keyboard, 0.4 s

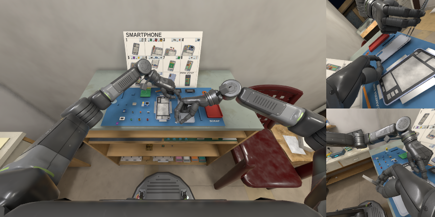R 71 414 256, -47 64 -61, -81 -3 59, 3, tips 15 38 124, 23 56 125, 7 55 126, -10 43 56, -22 41 51. L 35 479 441, 16 99 -1, -98 16 8, 0, tips 32 -78 94, 29 -110 121, 5 -40 64, -10 -37 59, -22 -37 55. Base. Head 0 50. Camera 494, 0 79 61, 100 0 0

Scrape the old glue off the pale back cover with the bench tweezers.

R> a9 w12 e23 x3
